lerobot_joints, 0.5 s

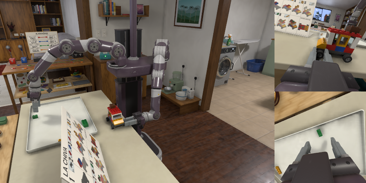R joints 99 76 2 57 0 38 0, -26 -747 82, -2 -13 -99, -99 16 0, 70. L joints -40 97 43 21 -52 -79 14, 326 -260 22, -1 -100 1, -100 1 -1, 27. Torso joints 789. Base. Camera 1193 -638 662, -80 43 -41, 47 88 1
{"right_j1.pos": 98.8, "right_j2.pos": 75.6, "right_j3.pos": 2.4, "right_j4.pos": 56.7, "right_j5.pos": 0.3, "right_j6.pos": 37.7, "right_j7.pos": 0.2, "right_grip.pos": 75, "left_j1.pos": -39.8, "left_j2.pos": 97.3, "left_j3.pos": 43.4, "left_j4.pos": 20.9, "left_j5.pos": -52.2, "left_j6.pos": -79.2, "left_j7.pos": 14.0, "left_grip.pos": 28, "t1.pos": 788.6, "forward.pos": 0.0, "left.pos": 0.0, "turn_left.pos": 0.0}

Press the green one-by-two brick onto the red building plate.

{"right_j1.pos": 98.9, "right_j2.pos": 83.4, "right_j3.pos": -0.7, "right_j4.pos": 46.8, "right_j5.pos": 0.2, "right_j6.pos": 38.1, "right_j7.pos": 0.1, "right_grip.pos": 75, "left_j1.pos": -39.8, "left_j2.pos": 97.4, "left_j3.pos": 43.4, "left_j4.pos": 20.9, "left_j5.pos": -52.1, "left_j6.pos": -79.1, "left_j7.pos": 14.0, "left_grip.pos": 0, "t1.pos": 788.5, "forward.pos": 0.0, "left.pos": 0.0, "turn_left.pos": 0.0}
